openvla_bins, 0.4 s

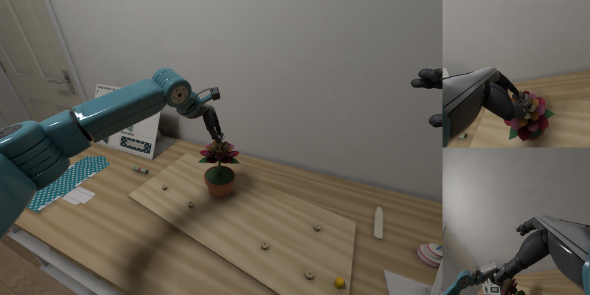R 299 -72 281, -88 -23 41, 45 -67 60, 96, tips 15 -12 123, 21 106 124, 4 106 125. L -9 -37 612, 41 79 45, -6 52 -85, 18, tips 15 -24 124, 15 -70 125, 6 -44 69. Base. Camera 549, 0 -84 -54

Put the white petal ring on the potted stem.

128 128 128 128 128 128 255 128 128 128 128 128 128 128 128 128 128 132 131 133 133 123 8 128 128 128 128 128 128 128 128 128 128 128 128
